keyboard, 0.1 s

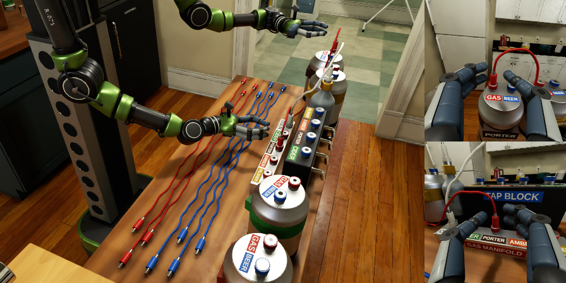R 163 623 836, 98 -2 -20, -20 -7 -98, 28, tips 0 -23 146, 12 22 147, -12 22 147. L 422 469 1248, 91 -2 -40, -40 2 -91, 27, tips 0 23 145, 12 -22 146, -12 -22 147. Base. Camera 747, 0 63 78, 100 0 0

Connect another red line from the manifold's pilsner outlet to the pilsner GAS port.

R> x1
